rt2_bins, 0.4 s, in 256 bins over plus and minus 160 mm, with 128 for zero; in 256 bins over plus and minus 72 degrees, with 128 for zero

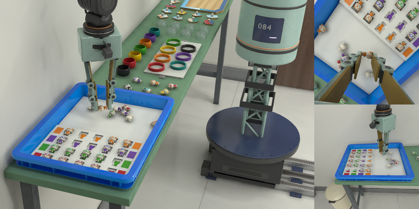R 968 -446 86, -1 0 -100, 54 -84 -1, 30. Camera 2162 67 847, -83 -23 -51, -28 96 3

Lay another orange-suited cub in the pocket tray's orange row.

0 149 135 128 128 128 66 215
